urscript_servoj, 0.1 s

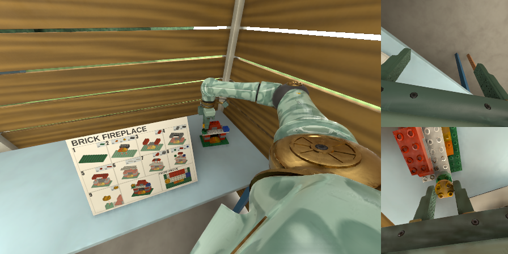R joints 82 80 -79 91 117 -98 -11, 454 -520 871, 1 0 -100, -78 62 0, 31. L joints 106 73 -78 137 147 -125 109, 351 290 1009, 0 0 -100, 0 100 0, 110. Torso joints 262. Base. Head -48 40. Camera 155 -63 1308, 51 -57 -64, -74 -67 0
servoj([1.4228, 1.3990, -1.3763, 1.5838, 2.0370, -1.7125, -0.1920]) # right
rq_move(184) # right
servoj([1.8434, 1.2803, -1.3540, 2.3856, 2.5685, -2.1873, 1.9023]) # left
rq_move(0) # left
set_torso([0.262])
set_base([0.000, 0.000, 0.0000])
set_head([-0.8395, 0.6990])

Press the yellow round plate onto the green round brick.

servoj([1.3911, 1.3870, -1.3838, 1.5701, 2.0054, -1.6598, -0.2147]) # right
rq_move(255) # right
set_base([0.000, 0.000, -0.0002])
